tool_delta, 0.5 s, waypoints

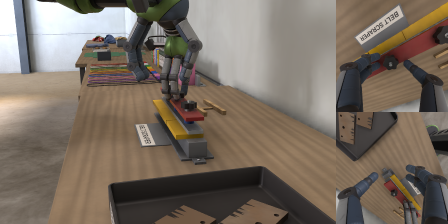R -10 90 619, 0 100 0, -94 0 33, 60, tips 0 -39 145, 12 38 146, -12 38 147. L 24 175 871, 0 100 0, 43 0 90, 51, tips 0 34 146, 12 -34 147, -12 -33 147. Base. Camera 280, 0 25 97, 100 1 0

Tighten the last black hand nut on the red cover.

R500501500500500500501t500500500i500500500m500500500 L500500500500500500459t500474494i500522496m500522497 B500500500
